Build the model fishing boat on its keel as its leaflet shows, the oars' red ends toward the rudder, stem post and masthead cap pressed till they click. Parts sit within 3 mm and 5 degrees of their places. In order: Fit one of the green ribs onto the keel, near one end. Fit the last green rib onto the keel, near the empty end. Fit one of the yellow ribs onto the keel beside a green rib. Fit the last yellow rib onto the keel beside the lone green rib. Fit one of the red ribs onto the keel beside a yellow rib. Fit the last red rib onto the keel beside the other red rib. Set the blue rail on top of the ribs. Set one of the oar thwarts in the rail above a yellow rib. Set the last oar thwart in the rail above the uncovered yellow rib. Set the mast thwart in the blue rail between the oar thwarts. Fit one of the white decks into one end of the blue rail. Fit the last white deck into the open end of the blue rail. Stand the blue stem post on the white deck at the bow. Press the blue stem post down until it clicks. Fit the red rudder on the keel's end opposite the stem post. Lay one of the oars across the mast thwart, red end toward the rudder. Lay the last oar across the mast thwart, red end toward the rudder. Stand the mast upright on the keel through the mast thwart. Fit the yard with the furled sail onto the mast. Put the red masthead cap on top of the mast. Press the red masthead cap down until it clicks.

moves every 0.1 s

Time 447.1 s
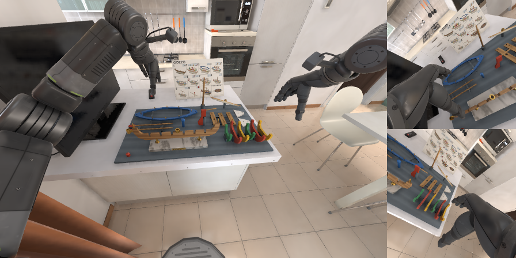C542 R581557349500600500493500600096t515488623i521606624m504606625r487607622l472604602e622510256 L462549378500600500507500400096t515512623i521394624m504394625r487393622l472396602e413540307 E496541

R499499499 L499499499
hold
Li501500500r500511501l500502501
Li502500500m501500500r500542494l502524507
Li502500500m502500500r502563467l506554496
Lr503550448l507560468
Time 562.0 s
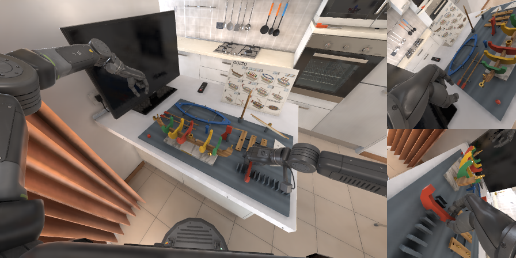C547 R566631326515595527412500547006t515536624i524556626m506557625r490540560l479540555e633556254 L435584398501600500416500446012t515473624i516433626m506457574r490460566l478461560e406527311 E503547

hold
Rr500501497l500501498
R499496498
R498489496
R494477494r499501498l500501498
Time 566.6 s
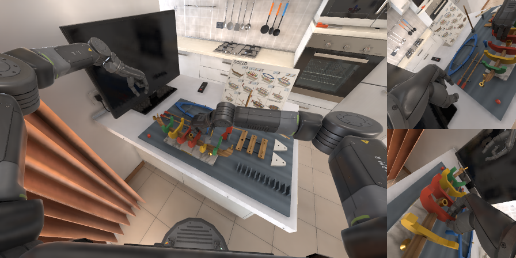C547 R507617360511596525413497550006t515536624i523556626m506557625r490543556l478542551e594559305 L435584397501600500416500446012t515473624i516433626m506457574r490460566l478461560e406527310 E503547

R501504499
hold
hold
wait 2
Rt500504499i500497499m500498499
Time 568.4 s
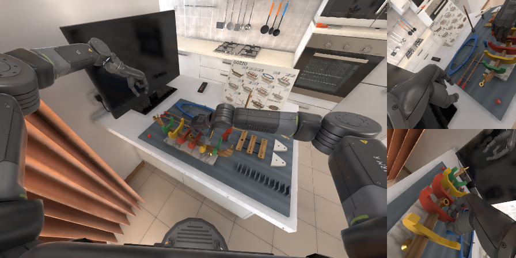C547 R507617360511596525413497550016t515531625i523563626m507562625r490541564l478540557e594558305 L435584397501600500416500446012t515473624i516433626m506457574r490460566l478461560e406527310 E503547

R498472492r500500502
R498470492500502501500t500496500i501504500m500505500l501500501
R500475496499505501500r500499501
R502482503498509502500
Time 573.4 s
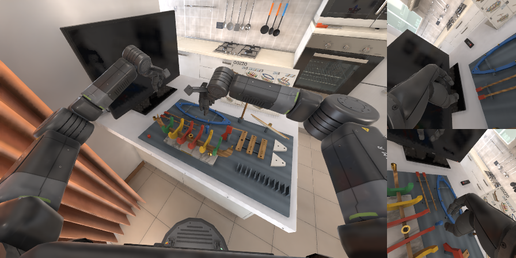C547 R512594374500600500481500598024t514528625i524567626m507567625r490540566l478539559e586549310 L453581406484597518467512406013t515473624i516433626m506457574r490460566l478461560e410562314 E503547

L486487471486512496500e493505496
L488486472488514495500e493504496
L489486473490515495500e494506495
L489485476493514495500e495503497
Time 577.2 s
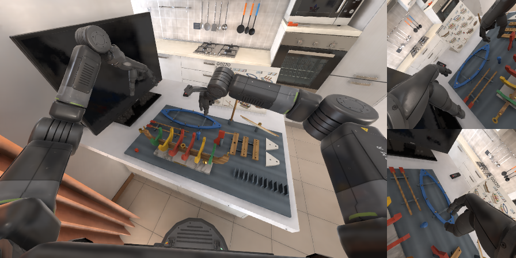C547 R513595375500600500481500598024t514528625i524567626m507567625r490540566l478539559e586550310 L444571386500600500433500426096t515512623i523394624m506394625r490460566l478461560e405566310 E503547

B528515460
B515507478
hold
hold
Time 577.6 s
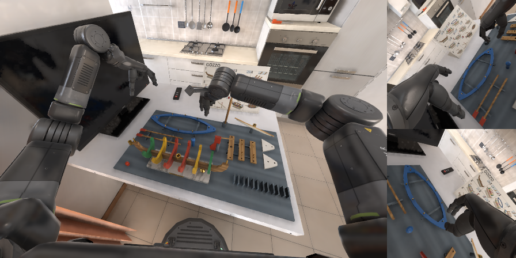C547 R513594372500600500481500598024t514528625i524567626m507567625r490540566l478539559e588549307 L445571384500600499433499426096t515512623i523394624m506394625r490460566l478461560e404566308 E503547

hold
hold
hold
hold
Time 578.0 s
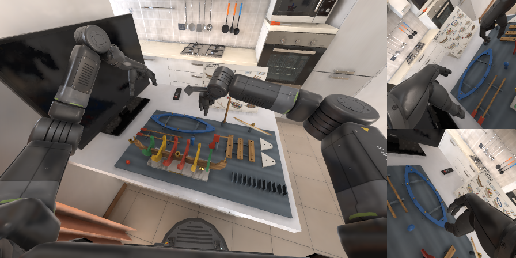C547 R512594375500600500481500598024t514528625i524567626m507567625r490540566l478539559e586550310 L444571386500600500433500426096t515512623i523394624m506394625r490460566l478461560e404566311 E503547

hold
hold
hold
L501498498
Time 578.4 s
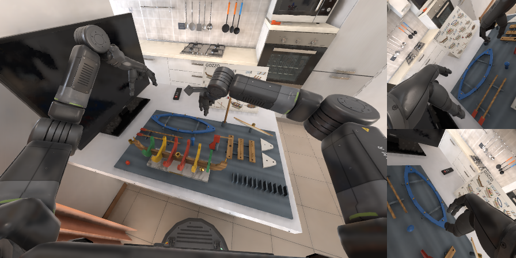C547 R513594374500600500481500598024t514528625i524567626m507567625r490540566l478539559e586549310 L444570385500600500433500426096t515512623i523394624m506394625r490460566l478461560e404566310 E503547

R501501500 L501502501t500496501i500504501m500505500
R501504502 L501509504t500491501i500509501m500510500
R502513504 L500522508t500486501i501512500m500513500
R503531507 L500542514t500487500i501509499m500513500
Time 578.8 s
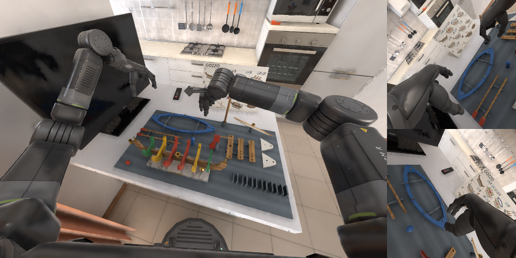C547 R513596375500600500481500598024t514528625i524567626m507567625r490540566l478539559e586551310 L444575387500600500433500426084t515503624i523405626m506403625r490460566l478461560e405568310 E503547

R503549509 L500559519t500488500i500509499m500512500
R504558511e493528500 L500568521t500487500i500512500m500512500
R503556511 L499568520t500486500i500513500m500512500
R503546508 L499568518t500488500i500513500m500512500
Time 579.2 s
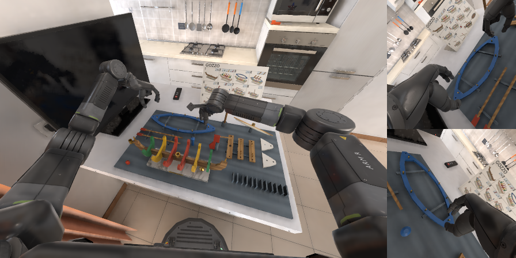C547 R514618380501600500481500598024t514528625i524567626m507567625r490540566l478539559e583561310 L443601396500600499433499426052t515486624i524419625m506419625r490460566l478461560e409577309 E503547

R502533505 L500565515t500490500i500512500m500512500
R502523502 L501561510t500491500i500511500m500510500
R501516500 L500550506t500499500i500501500m500501500l500500499
R501508498 L500531502i500500501m501500500
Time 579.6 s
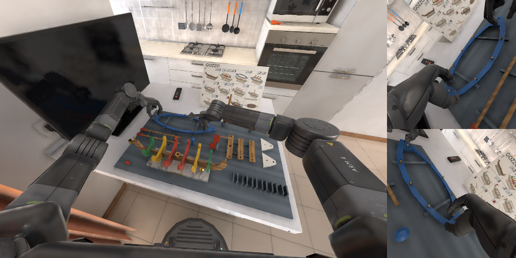C547 R514630381500600500481500598024t514528625i524567626m507567625r490540566l478539559e581568309 L443626401500600499432499426030t515476624i524431625m506431625r490460566l478461560e415584309 E503547

L501515500t500497500i500502500m500502500l501500500
L501504499i500503500m500503500
Lt500499500m500501500
Lt500499500i500501500m500501500
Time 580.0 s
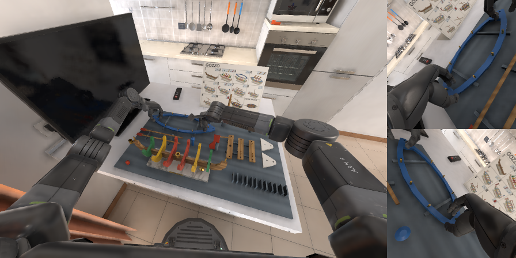C547 R514630381500600500481500598024t514528625i524567626m507567625r490540566l478539559e581568309 L443630401500600500433500426027t515475624i524432625m506432625r490460566l479461560e416585309 E503547

Lt500495499i500503499m500503499r500500499l500500499
Lt500499500i500501500m500501500r500501500l499500500
Lr500501500l500500501
Lr500500501l500500501
Lr500499500
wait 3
R500499500
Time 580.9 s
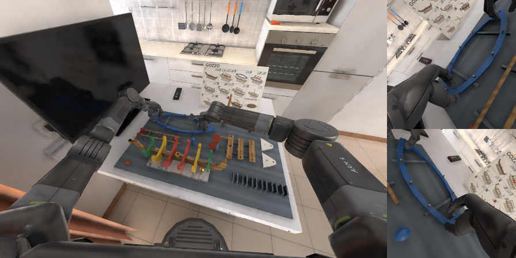C547 R514630381500600500481500598024t514528625i524567626m507567625r490540566l478539559e581568309 L443630401500600500433500426025t515473624i524433625m506433625r490460566l478461560e416585309 E503547

hold
hold
hold
R502505499 L501506499
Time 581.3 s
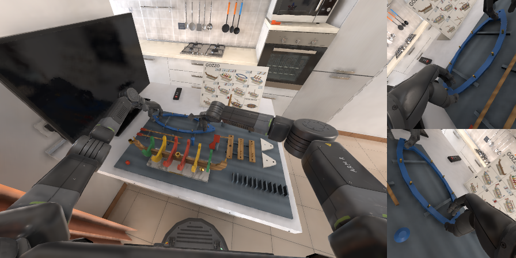C547 R514630382500600500481500598024t514528625i524567626m507567625r490540566l478539559e581568309 L443630401500600500433500426025t515473624i524433625m506433625r490460566l478461560e416585309 E503547

R502512499500499501500 L502513499501499500500
R502518499 L502518499
R501517499 L502517499
R501511499 L501510499
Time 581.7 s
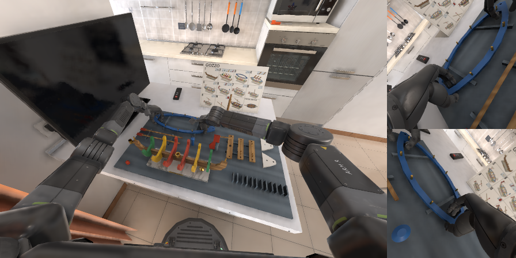C547 R515638382500600500480500598024t514528625i524567626m507567625r490540566l478539559e580572308 L443638402500600500433500426025t515473624i524433625m506433625r490460566l478461560e418587308 E503547

hold
L500498498
Rt501504500i500495500m500497500 Lt500497500i500503500m500502500
Rt501506500i500493500m500495500 Lt500495500i500505500m500505500
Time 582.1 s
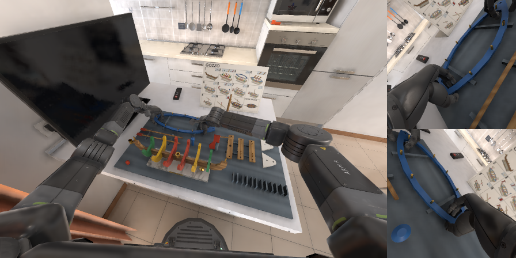C547 R515638382500600500480500598020t515529625i524564626m507565625r490540566l478539559e580572308 L443638402500600501433500426022t515472624i524435626m506434625r490460566l478461560e418587308 E503547

Ri500493499m500495500 Lt500495500i500505500
Rt500505500i500492499m500494500 Lt500495500i500506500m500505500
Rt500500499i499498500m500494500 Lt500495500i500506500m500505500
Rm500494500 Lt500500499i500504500m500505500
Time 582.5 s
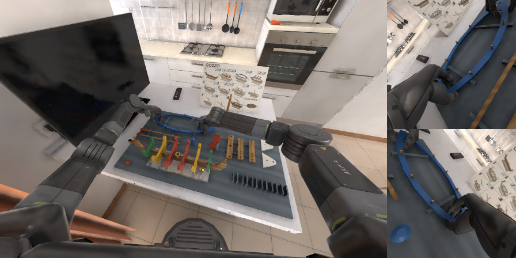C547 R515638382500600500480500598014t515531625i524560626m507559626r490540566l478539559e580572308 L443638402500600501433500426013t515468625i524440626m506440626r490460566l478461560e418587308 E503547

Rt500506499i499496499m500499499 Lt500496499i499502499m500501499l500500499
Rt501512497i499495498m499499498r500501498l501500498 Lt501491497i499503498m500502498r500500498l500500498
R501499498t501516496i499493498m499497497r500500497 Lt501486496i499505498m500503498r500500497l501500497
Rt501514496m499495498r500500497l501500497 Lr500500497
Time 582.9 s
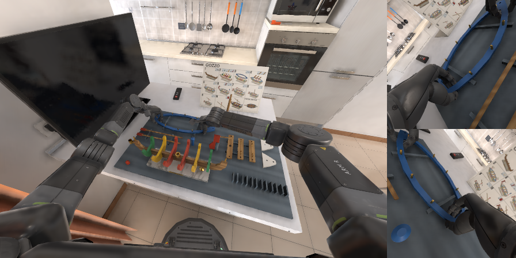C547 R515638382500600500480500598012t515533624i524559626m506560625r490540564l479539558e580572308 L443638401500600500433500426012t515467624i524440626m507440625r490460564l479461558e418587308 E503547

Rr500500497 Li499506498m499504498r500500497l501499497
Ri499492497r500500497l501500498 Lt501489497m499505498r500500497
Rr500500497l500500498 Lr500500497l500500498
Lr500500497l500500498
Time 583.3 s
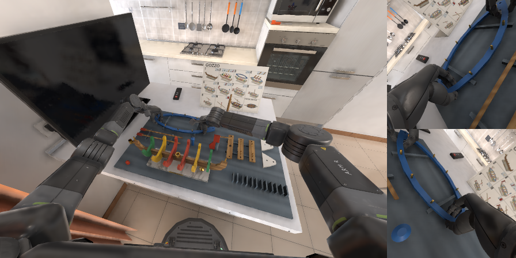C547 R515638382500600500480500598012t515533624i524559626m506559626r490540560l479539555e580572308 L443638401500600500433500426012t515467624i524441625m506440625r490460560l479460555e418587308 E503547

Rr500500497l500500498
Lr500499497l500499498
R500495499r500501498l500501498e498496502 L501495499
R500489499e500492502 L501489499
R501479499e502488503 L501479498m500504498r499499499l500499498
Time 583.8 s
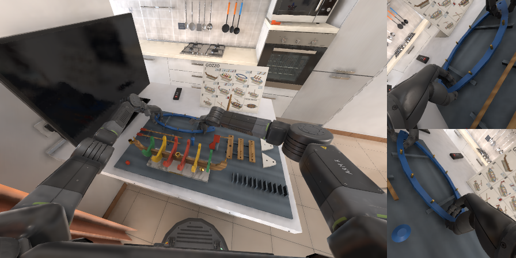C547 R515637382500600500480500598012t515533624i524559626m506559626r490540558l479540552e580571308 L443637402500600500433500426012t515467624i524441625m506440625r490459557l478459552e418587308 E503547

R501470497m500495497r499501499l500501499e506485502 L501469497
R501463495e506482503 L502462495
R501459492 L502458492r500499499
R502456489500500500500m500495498r500501499l500501499 L502456489500501500500
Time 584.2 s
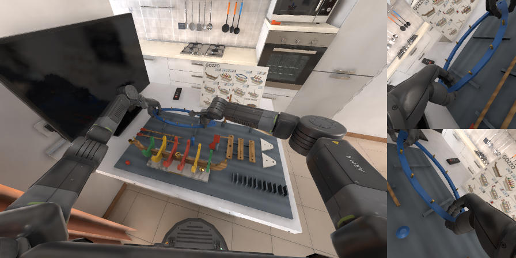C547 R515623380500600500480500598011t515533624i524559626m506559625r490541557l478541552e584564309 L443623400500600501433500426012t515467624i524441625m506440625r490458556l478458551e413585308 E503547

R502452487 L503452487
R502452486 L503452486e488486501
R503453486 L503453486e489484503
R502461488 L502461489
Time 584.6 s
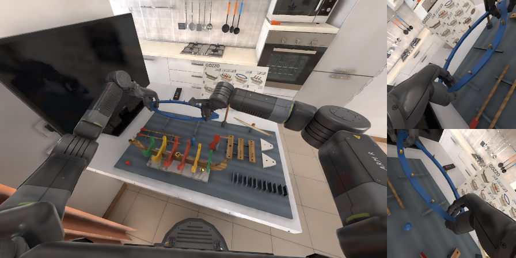C547 R516605375500600500481500598011t515533624i524559626m506559625r490542556l478542551e588555308 L444605395500600501433501426011t515467624i524441625m506440625r490457556l478458551e408580307 E503547

R501472492 L502472492
R501484495 L502484495
hold
hold
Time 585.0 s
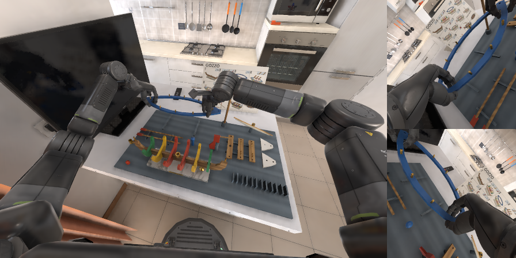C547 R516597373500600500481500598011t515533624i524559626m506559625r490542556l478542551e589552308 L445597393500600501433500426011t515467624i524441625m506440625r490457556l478458551e407577308 E503547

hold
B497498505
B488493518
B476486537
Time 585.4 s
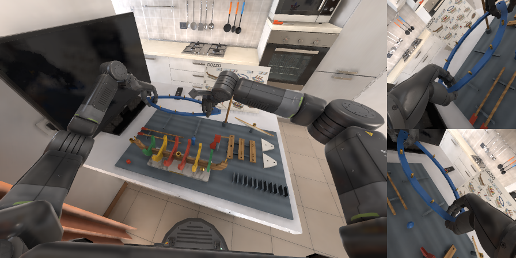C547 R516597372500600499481500598011t515533624i524559626m506559625r490542556l478542551e590552306 L445598393500600500433500426011t515467624i524441625m506440625r490457556l478458551e407577306 E503547

B466479552
B460475561
B459475561
B466479552
